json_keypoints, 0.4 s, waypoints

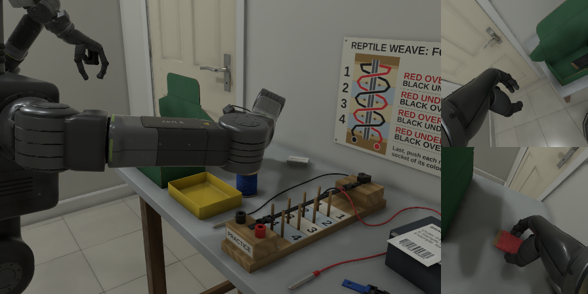R 640 -156 16, -10 7 -99, 58 82 0, 45, tips 15 15 124, 24 75 125, 6 75 125, -9 40 61, -20 39 55. L 407 245 261, 0 0 -100, -98 17 0, 28, tips 15 -26 124, 23 -68 125, 7 -69 126, -10 -40 66, -22 -39 60. Base. Camera -178 -810 440, 69 63 -34, 67 -74 -1
{"right": {"points": [652.0, -164.3, 135.1, 621.1, -182.4, 16.0, 658.6, -129.6, 15.9], "thumb": [15.5, 15.0, 124.3], "index": [23.7, 74.7, 125.5], "middle": [6.3, 74.9, 125.0], "ring": [-9.4, 40.1, 60.7], "little": [-20.4, 39.0, 54.7]}, "left": {"points": [406.7, 245.4, 380.9, 382.9, 249.0, 260.9, 430.2, 240.7, 260.9], "thumb": [15.2, -25.5, 124.3], "index": [23.5, -68.5, 125.4], "middle": [6.5, -68.6, 125.5], "ring": [-10.0, -40.0, 66.2], "little": [-21.6, -39.1, 59.6]}, "base": [0.0, 0.0, 0.000]}

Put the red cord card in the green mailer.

{"right": {"points": [651.5, -164.1, 151.9, 624.8, -176.8, 32.8, 654.4, -135.2, 32.7], "thumb": [16.2, 29.0, 122.2], "index": [22.9, 66.2, 124.2], "middle": [6.2, 67.3, 123.2], "ring": [-10.4, 41.1, 56.9], "little": [-20.9, 40.3, 51.4]}, "left": {"points": [406.1, 244.4, 381.2, 382.6, 248.3, 261.2, 429.5, 240.0, 261.2], "thumb": [15.1, -25.3, 124.3], "index": [23.5, -68.6, 125.3], "middle": [6.5, -68.7, 125.5], "ring": [-10.0, -40.1, 65.8], "little": [-20.9, -39.2, 59.8]}}
